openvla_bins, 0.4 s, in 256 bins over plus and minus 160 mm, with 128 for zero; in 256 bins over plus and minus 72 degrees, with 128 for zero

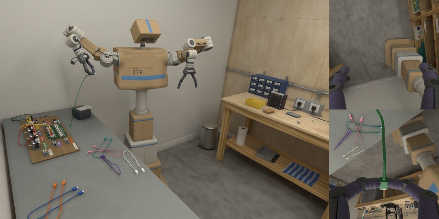R -470 -229 1398, 43 84 35, 1 -39 92, 10, tips 0 -14 129, 0 13 130. L 172 -174 1593, -6 92 38, -92 9 -38, 126, tips 0 75 146, 0 -74 147. Base. Camera 814, 6 -92 -38

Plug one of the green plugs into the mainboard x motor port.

128 128 128 128 128 128 0 128 128 128 128 128 128 128 128 128 128 128 128 255 128 128 128 128 128 128 128 128 128
